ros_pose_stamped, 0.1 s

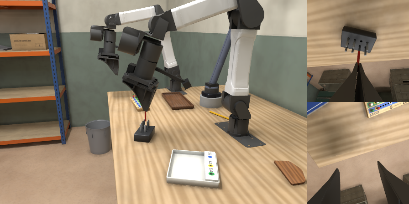R 389 -251 129, 14 12 -98, 12 98 14, 68. L 359 251 103, 30 -18 -94, 48 88 -2, 3. Camera 523 940 342, -25 -92 -30, -96 26 -1
right_pose: {position: {x: 0.3891, y: -0.2506, z: 0.1289}, orientation: {x: 0.064, y: 0.994, z: 0.066, w: 0.065}}
right_gripper: {position: 0.0685}
left_pose: {position: {x: 0.3595, y: 0.2506, z: 0.1034}, orientation: {x: 0.241, y: 0.954, z: -0.052, w: 0.169}}
left_gripper: {position: 0.0032}

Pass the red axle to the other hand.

right_pose: {position: {x: 0.3859, y: -0.2275, z: 0.1302}, orientation: {x: 0.087, y: 0.985, z: 0.109, w: 0.098}}
right_gripper: {position: 0.0635}
left_pose: {position: {x: 0.3578, y: 0.2449, z: 0.1193}, orientation: {x: 0.195, y: 0.959, z: -0.083, w: 0.187}}
left_gripper: {position: 0.0000}
